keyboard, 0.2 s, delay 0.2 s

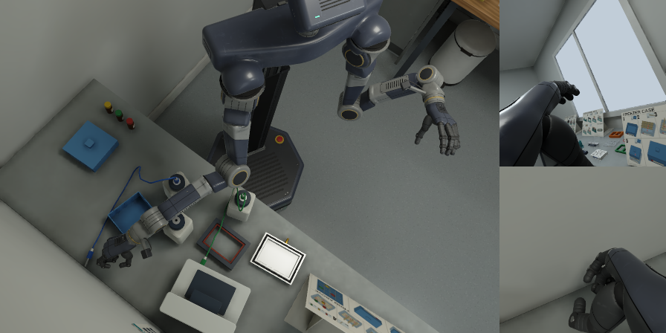R -298 1551 189, -13 85 -51, -97 -21 -10, 14, tips 17 27 106, 17 68 107, 6 44 74, -10 40 66, -21 39 60. L 681 1230 528, -14 55 -83, -17 81 56, 96, tips 15 20 118, 21 -114 119, 4 -115 120, -13 -116 117, -28 -112 97. Base. Camera 1652, 9 94 34, 100 -10 0

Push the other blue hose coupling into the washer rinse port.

R> a27 f20 w14 i2 e7 l4
